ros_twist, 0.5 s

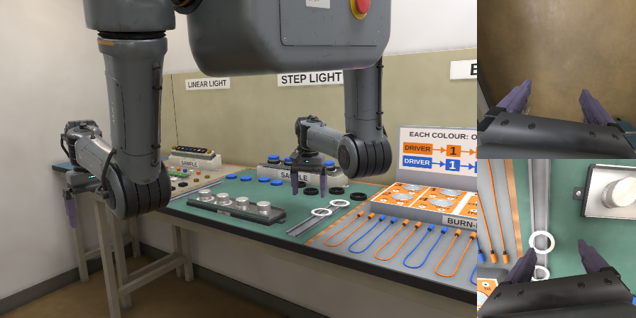R 333 -424 77, 0 0 -100, 91 41 0, 81. L 500 199 132, 0 0 -100, 0 100 0, 94. Base. Camera -436 466 450, 77 -61 -21, -63 -77 -6

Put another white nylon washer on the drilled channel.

right_twist: {linear: {x: -0.060, y: -0.033, z: -0.036}, angular: {x: 0.00, y: 0.00, z: 0.03}}
right_gripper: {position: 0.081}
left_twist: {linear: {x: 0.000, y: 0.000, z: 0.000}, angular: {x: 0.00, y: 0.00, z: 0.00}}
left_gripper: {position: 0.094}
cmd_vel: {linear: {x: 0.000, y: 0.000}, angular: {z: 0.000}}
